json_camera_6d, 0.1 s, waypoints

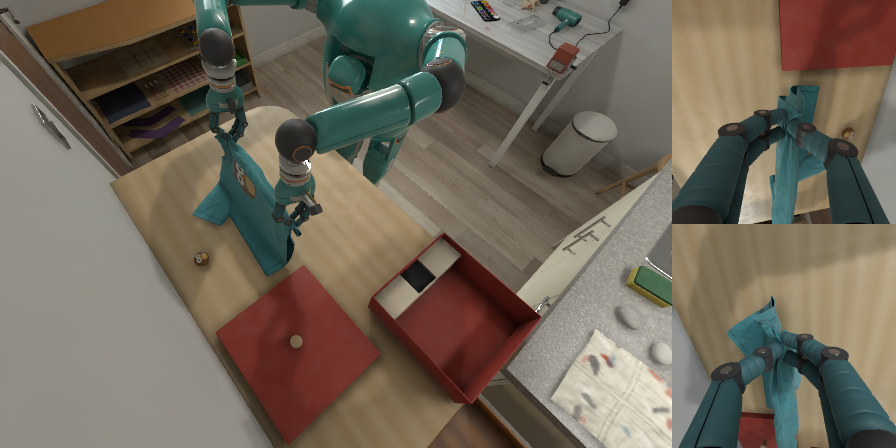R -287 -243 848, -15 55 82, 80 -41 43, 0, tips 0 -9 146, 12 4 147, -12 5 147. L -98 -11 723, -13 56 82, -81 42 -41, 0, tips 0 10 146, 12 -4 146, -12 -5 146. Base. Camera 799, 1 -49 -87
{"right": {"position": [-0.287, -0.243, 0.848], "rotation": [-0.574, -0.725, 0.380, 0.805, -0.413, 0.427], "gripper": 0.000, "thumb": [0.000, -0.009, 0.146], "index": [0.012, 0.004, 0.147], "middle": [-0.012, 0.005, 0.147]}, "left": {"position": [-0.098, -0.011, 0.723], "rotation": [0.575, 0.715, -0.396, -0.808, 0.420, -0.414], "gripper": 0.000, "thumb": [0.000, 0.010, 0.146], "index": [0.012, -0.004, 0.146], "middle": [-0.012, -0.005, 0.146]}, "base": [0.000, 0.000, 0.000]}

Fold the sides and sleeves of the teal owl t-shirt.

{"right": {"position": [-0.295, -0.242, 0.837], "rotation": [-0.574, -0.726, 0.379, 0.803, -0.411, 0.431], "gripper": 0.000, "thumb": [0.000, 0.017, 0.130], "index": [0.012, -0.017, 0.135], "middle": [-0.012, -0.016, 0.135]}, "left": {"position": [-0.106, -0.012, 0.713], "rotation": [0.575, 0.715, -0.397, -0.807, 0.418, -0.417], "gripper": 0.000, "thumb": [0.000, -0.016, 0.130], "index": [0.012, 0.016, 0.136], "middle": [-0.012, 0.014, 0.136]}, "base": [0.000, 0.000, 0.000]}
